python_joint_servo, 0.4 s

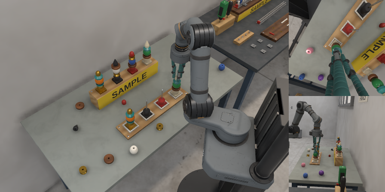R joints 8 61 16 113 -16 60 139, 329 -315 998, 0 0 -100, 70 72 0, 25. Torso joints 768. Base. Camera 276 707 2027, 14 -63 -76, -98 -22 0
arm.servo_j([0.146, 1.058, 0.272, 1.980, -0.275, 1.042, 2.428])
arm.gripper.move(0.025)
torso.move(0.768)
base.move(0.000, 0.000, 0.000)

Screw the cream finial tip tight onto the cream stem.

arm.servo_j([0.159, 1.042, 0.270, 1.983, -0.275, 1.042, 2.330])
arm.gripper.move(0.040)
